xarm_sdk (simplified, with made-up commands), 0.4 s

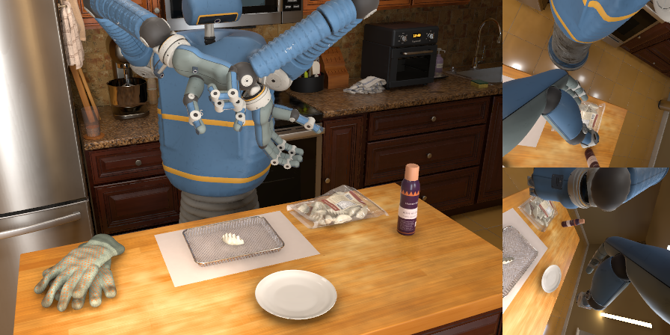R 659 380 389, 59 41 -70, -57 82 0, 43, tips 26 27 198, 27 122 200, 11 70 120, -19 64 106. L 282 486 232, -36 81 -46, 21 55 81, 101, tips 27 -12 198, 37 -138 200, 7 -139 200, -22 -139 193. Camera 1770 991 788, -84 -39 -38, -42 91 -2
right.set_servo_cartesian([659.3, 379.8, 389.4, 179.9, 45.6, -145.5])
right.set_gripper_position(238)
right.move_thumb(25.8, 27.2, 197.7)
right.move_index(26.5, 122.1, 199.8)
right.move_middle(10.6, 70.2, 119.9)
right.move_ring(-18.8, 64.5, 106.4)
left.set_servo_cartesian([282.3, 485.7, 232.1, 119.8, -21.9, -168.2])
left.set_gripper_position(558)
left.move_thumb(26.5, -11.6, 198.1)
left.move_index(37.1, -137.9, 199.7)
left.move_middle(7.1, -138.6, 199.7)
left.move_ring(-21.9, -139.1, 193.5)

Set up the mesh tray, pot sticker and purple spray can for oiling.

right.set_servo_cartesian([651.6, 400.2, 384.9, 179.9, 46.1, -143.4])
right.set_gripper_position(240)
right.move_thumb(26.0, 26.9, 197.7)
right.move_index(26.4, 121.7, 199.8)
right.move_middle(10.2, 69.8, 119.8)
right.move_ring(-18.8, 64.5, 106.6)
left.set_servo_cartesian([258.7, 538.8, 228.7, 114.6, -36.1, -180.2])
left.set_gripper_position(556)
left.move_thumb(25.9, -11.7, 198.1)
left.move_index(37.0, -138.1, 199.7)
left.move_middle(7.1, -138.9, 199.6)
left.move_ring(-21.9, -138.9, 193.5)
